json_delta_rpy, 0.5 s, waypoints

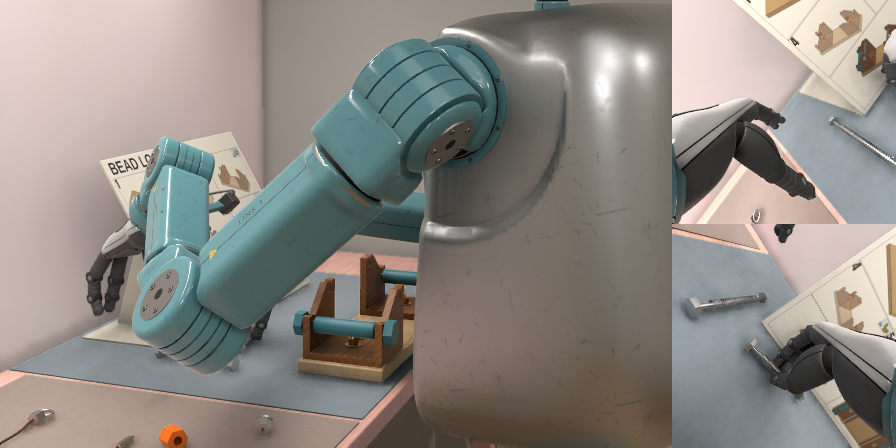R 575 -38 17, 7 -14 -99, 87 49 0, 8, tips 15 35 124, 24 58 125, 7 58 125. L 571 172 89, 0 0 -100, -100 -8 0, 96, tips 16 12 123, 24 -105 125, 6 -106 125. Base. Camera -522 1023 471, 65 -74 -19, -75 -66 0

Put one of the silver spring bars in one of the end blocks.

{"right": {"position": {"x": -0.3, "y": 0.3, "z": 74.9}, "rotation": {"roll": 0.0, "pitch": -0.1, "yaw": 11.1}, "grip": 0.00, "thumb": {"thumb_x": 0.3, "thumb_y": 7.8, "thumb_z": -2.2}, "index": {"index_x": -0.7, "index_y": -3.5, "index_z": -1.2}, "middle": {"middle_x": -0.3, "middle_y": -2.8, "middle_z": -1.7}}, "left": {"position": {"x": -1.3, "y": -12.0, "z": 41.5}, "rotation": {"roll": -1.5, "pitch": 0.5, "yaw": -13.5}, "grip": 0.68, "thumb": {"thumb_x": -0.4, "thumb_y": -23.9, "thumb_z": 1.6}, "index": {"index_x": -0.3, "index_y": 15.3, "index_z": 0.6}, "middle": {"middle_x": -0.1, "middle_y": 21.1, "middle_z": 0.4}}, "base": {"forward": 0.0, "left": -0.6, "turn_left": 0.0}}
